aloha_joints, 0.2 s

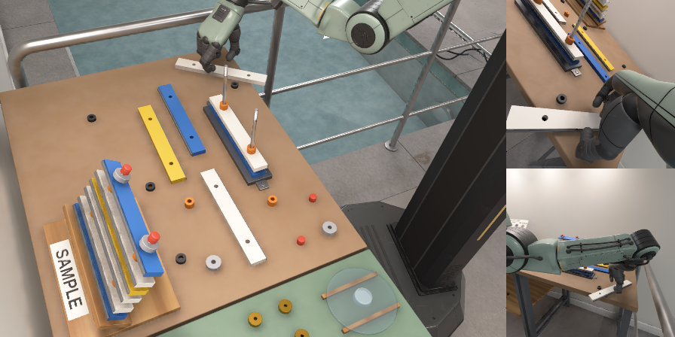R joints 49 27 72 37 -95 -82, 537 -332 24, 0 -1 -100, 79 62 0, 28, tips 22 24 129, 22 89 130, 8 52 89, -13 49 80. Torso joints 684. Base. Camera 733 692 812, -20 -63 -75, -98 20 9
[0.847, 0.479, 1.257, 0.643, -1.667, -1.429, 0.24, 0.022, 0.024, 0.129, 0.022, 0.089, 0.130, 0.008, 0.052, 0.089, -0.013, 0.049, 0.080, 0.684, 0.000, 0.000, 0.000]

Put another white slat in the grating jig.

[0.828, 0.609, 1.031, 0.631, -1.791, -1.739, 0.24, 0.021, 0.024, 0.129, 0.022, 0.089, 0.131, 0.008, 0.052, 0.090, -0.013, 0.049, 0.079, 0.684, 0.000, 0.000, 0.000]
